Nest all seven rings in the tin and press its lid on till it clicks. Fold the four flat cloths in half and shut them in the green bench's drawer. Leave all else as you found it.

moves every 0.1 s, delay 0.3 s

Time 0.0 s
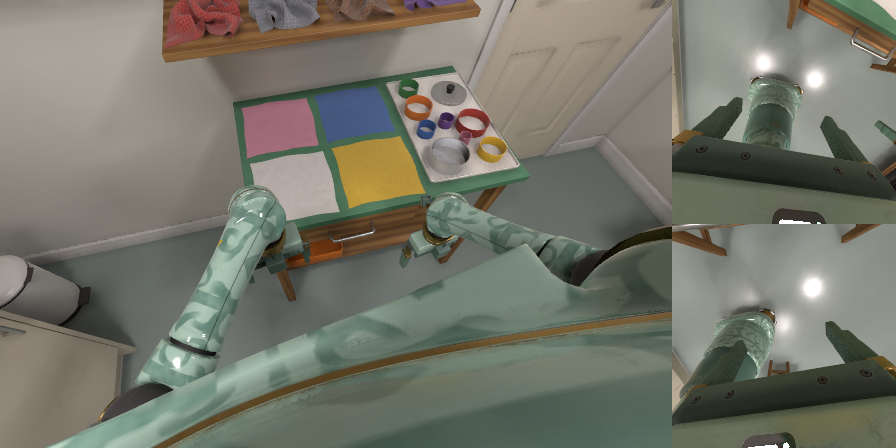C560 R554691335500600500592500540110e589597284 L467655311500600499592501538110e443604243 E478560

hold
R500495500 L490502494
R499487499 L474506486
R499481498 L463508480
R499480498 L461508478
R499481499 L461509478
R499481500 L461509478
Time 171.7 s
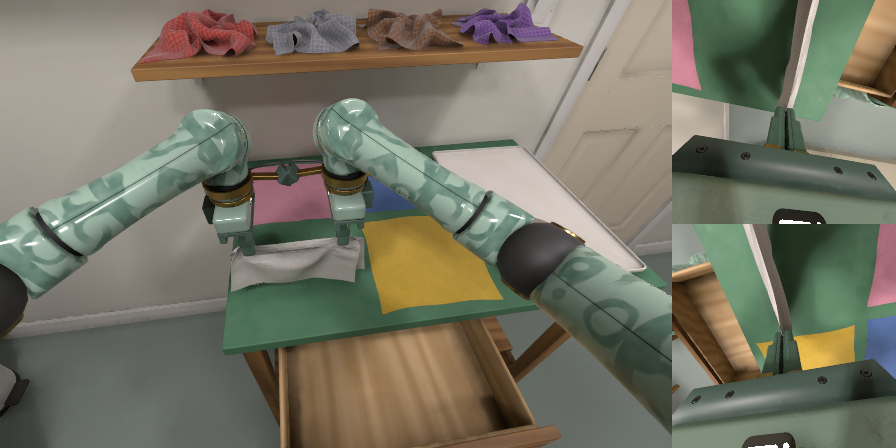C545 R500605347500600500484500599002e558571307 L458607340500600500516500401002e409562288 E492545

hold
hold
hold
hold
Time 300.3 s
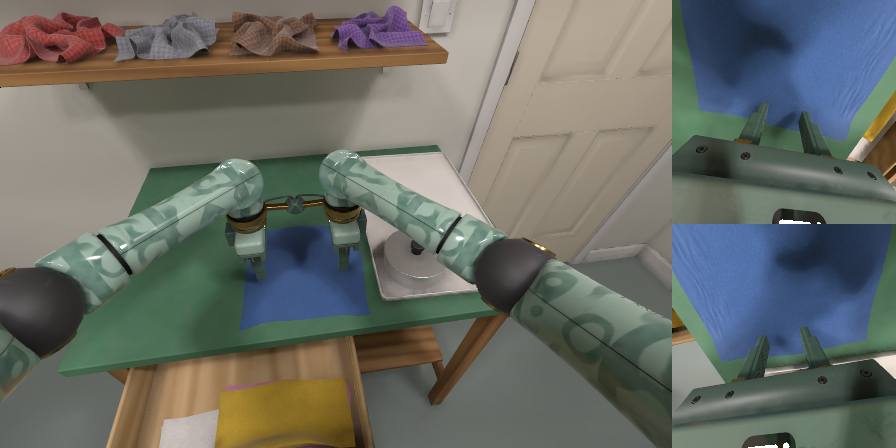C545 R499629356500600499484501599044e551575305 L457631350501600499516499401044e420569288 E492545

hold
R501502499 L500502499500500501497
R500504499500500500496 L500504499
R500505499 L500504499500500500500
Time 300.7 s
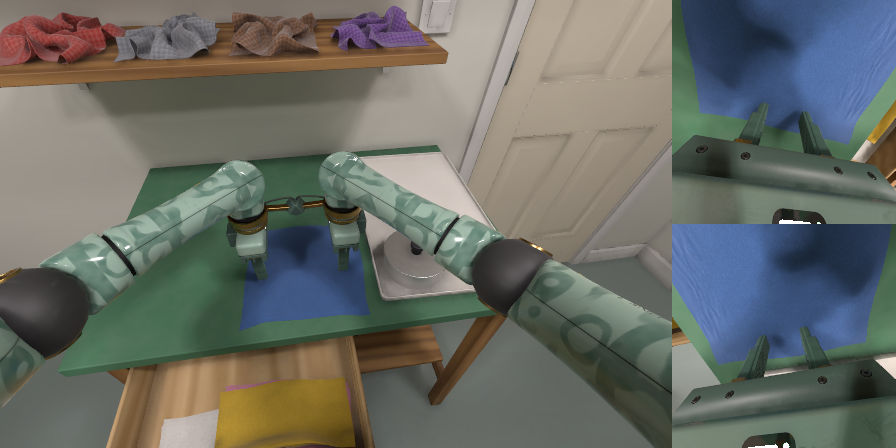C545 R499630356500600500484500599044e551576305 L457632350501600500516500401044e421570288 E492545

R500505499 L500504498
R500506499 L500506499
R500507499 L500507499
R500507499 L500508499
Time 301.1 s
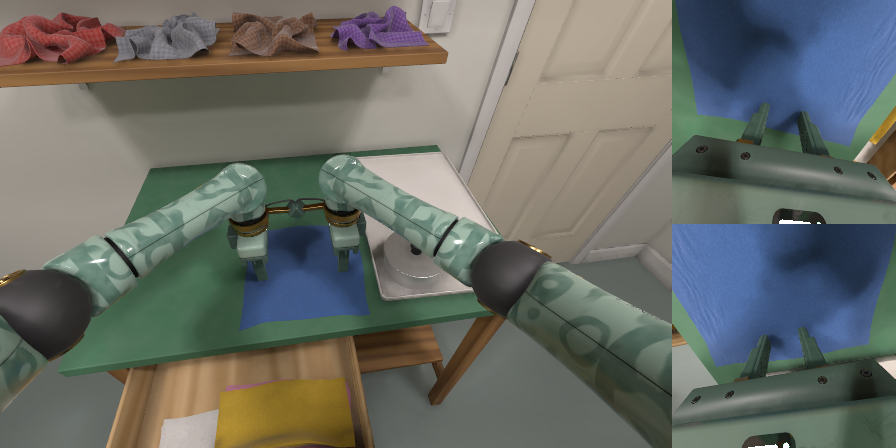C545 R499632356500600500484500599040e550576304 L457634350500600500516500401041e421570288 E492545

R500507499 L500507500
hold
L500505500500500500497
R500504500499500500490 L500505500500500500490
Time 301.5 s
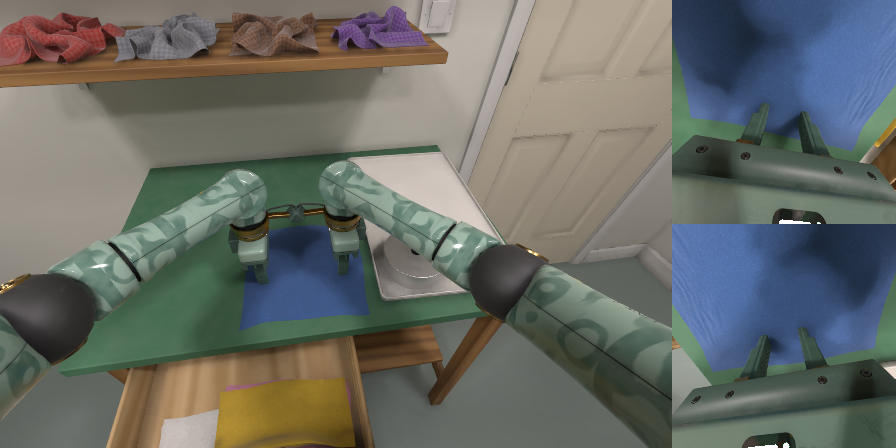C545 R499635356500600500484500599040e550577304 L457636350500600500516500401041e422571288 E492545

R500504500499500500490 L500505500500500500490
hold
hold
R500504499499500500494 L500505500501499500493
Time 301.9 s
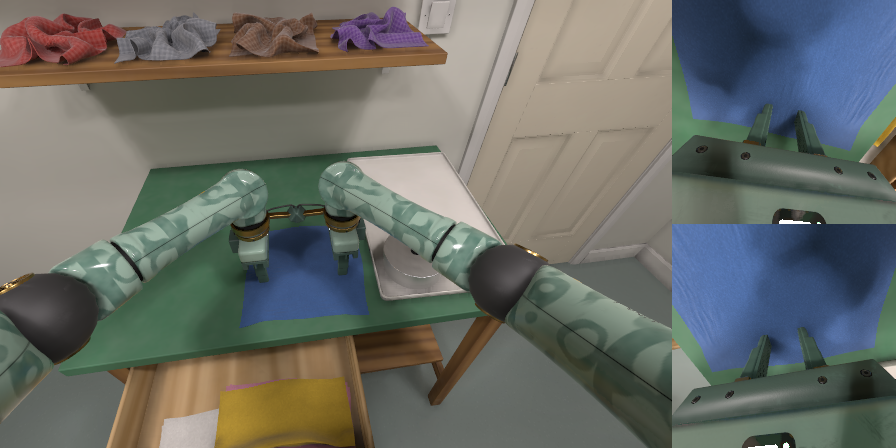C545 R499635357500600500484499599031e550577304 L457636350500600500515500401032e422571289 E492545

hold
L500505500500500499500
hold
hold
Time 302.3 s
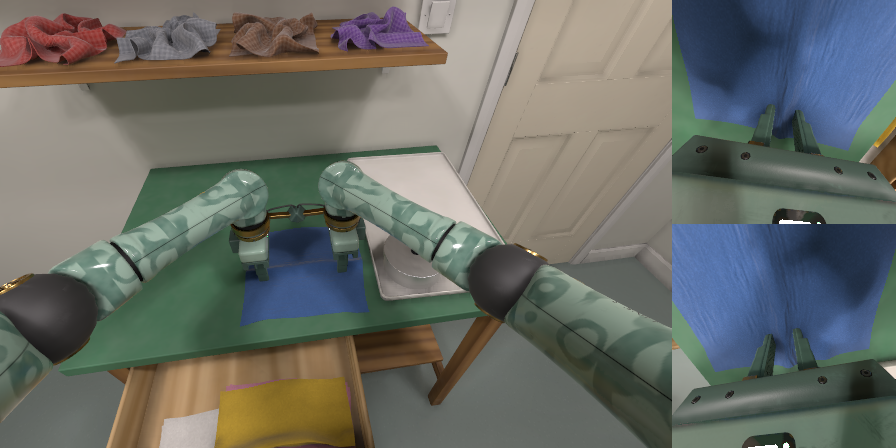C545 R499635357500600500484500599026e549577304 L457636350500600500516500401025e422571289 E492545

hold
R500500501500500500500 L500500501500500500500
hold
hold
L500501500500500500503
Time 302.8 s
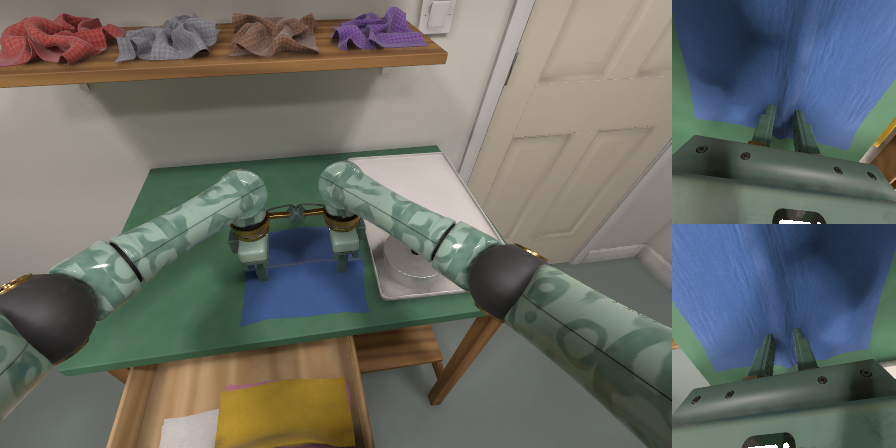C545 R499635357500600501484499599026e549577304 L457636350500600500516500401025e422571288 E492545

hold
hold
R500503499 L499502500501500500497
R500504498499500500490 L499504500501500500490
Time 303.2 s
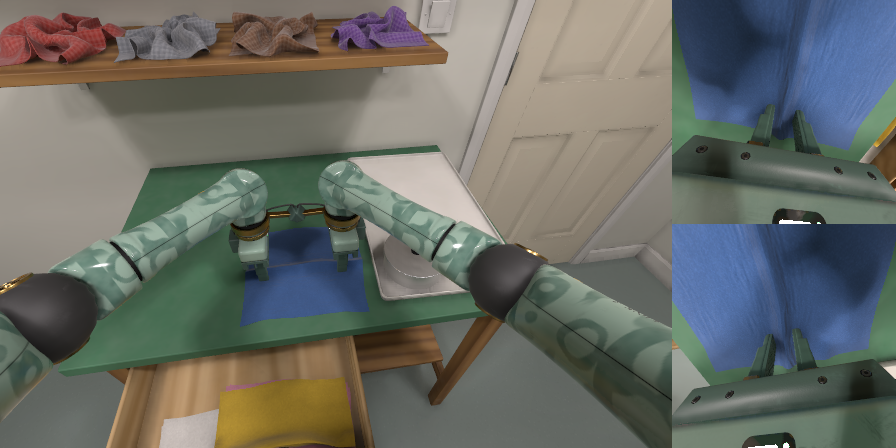C545 R499635357500600501484499599025e550577304 L457636350500600499516499401027e422571288 E492545

R500505498499500500490 L499504500500500500490
R500505498499500500497
hold
R500505499499500500492 L499504501500500500495
